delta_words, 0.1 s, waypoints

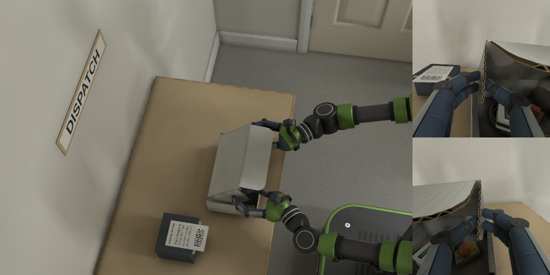R 1 1451 777, -99 6 15, 15 0 99, 0, tips 0 -9 144, 12 9 146, -12 8 145. L -44 1454 576, -95 3 31, 31 0 95, 0, tips 0 7 144, 12 -8 146, -12 -10 146. Base. Camera 2437, -8 88 47, 100 9 0

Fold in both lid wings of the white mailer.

R right 66 down 3 near 18 tipaway 0 open 32t500483501i500520500m500521501 L left 1 down 1 away 1 cw 1t500491496i500512495m500506498 B501500500
